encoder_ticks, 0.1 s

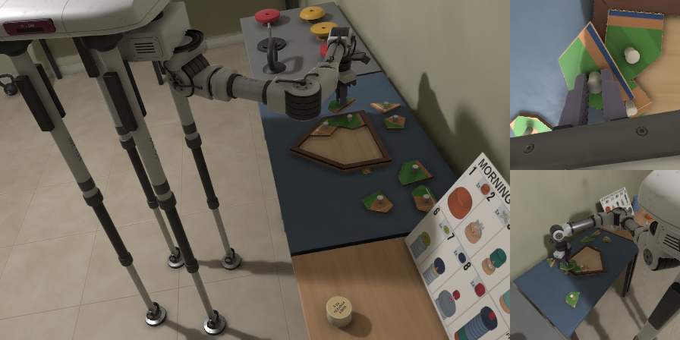R joints 24 87 -91 107 87 -90 48, 663 236 85, 0 0 -100, 56 -83 0, 15. Torso joints 653. Base. Camera 717 -1081 929, -22 73 -65, 97 18 -14
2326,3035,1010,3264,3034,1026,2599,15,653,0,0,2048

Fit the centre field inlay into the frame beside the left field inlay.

2388,3053,1005,3246,3050,1036,2278,0,648,0,0,2048
